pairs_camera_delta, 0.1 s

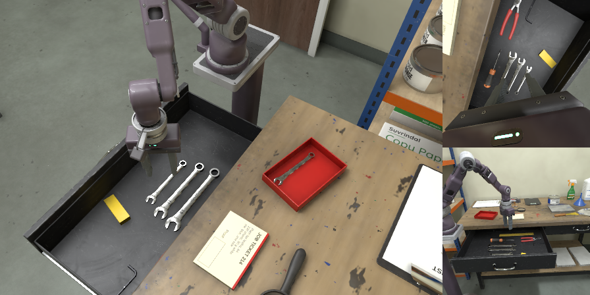R -143 53 916, 1 59 80, -100 5 -2, 48. Camera 972, 0 -59 -80

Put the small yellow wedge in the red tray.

position x=-57 y=+20 z=+17 rotation rx=+0.0 ry=-6.0 rz=-7.3
